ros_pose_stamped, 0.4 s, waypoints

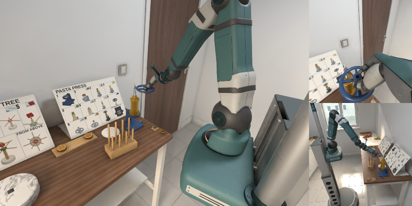R 516 -256 1177, 66 17 -73, 25 -97 0, 13, tips 14 27 124, 15 65 125, 7 45 63. Base. Camera 78 519 1528, 39 -80 -45, -88 -47 8
pose: {position: {x: 0.5155, y: -0.2555, z: 1.1774}, orientation: {x: -0.922, y: -0.119, z: -0.365, w: 0.045}}
gripper: {position: 0.0125}
thumb: {thumb_x: 0.0145, thumb_y: 0.0273, thumb_z: 0.1239}
index: {index_x: 0.0150, index_y: 0.0646, index_z: 0.1250}
middle: {middle_x: 0.0070, middle_y: 0.0451, middle_z: 0.0628}
base: {forward: 0.0000, left: 0.0000, turn_left: 0.000}

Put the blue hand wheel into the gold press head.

pose: {position: {x: 0.5727, y: -0.2815, z: 1.2154}, orientation: {x: -0.921, y: -0.125, z: -0.367, w: 0.049}}
gripper: {position: 0.0000}
thumb: {thumb_x: 0.0161, thumb_y: 0.0416, thumb_z: 0.1204}
index: {index_x: 0.0169, index_y: 0.0502, index_z: 0.1205}
middle: {middle_x: 0.0069, middle_y: 0.0451, middle_z: 0.0627}
